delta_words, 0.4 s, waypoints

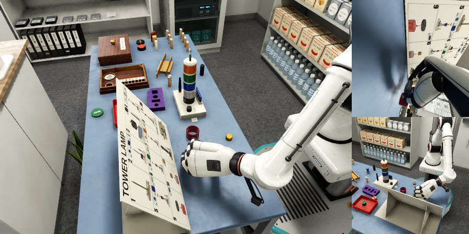R 59 672 484, -16 55 82, -98 -1 -18, 25, tips 21 35 176, 22 98 178, 9 64 89, -15 60 80, -31 59 73. Base. Camera 710, -1 71 70, 100 2 0

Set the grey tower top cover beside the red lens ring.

R down 7 tipaway 0 close 15t502509499i501493499m500500500r500501499l501500500 B500500500
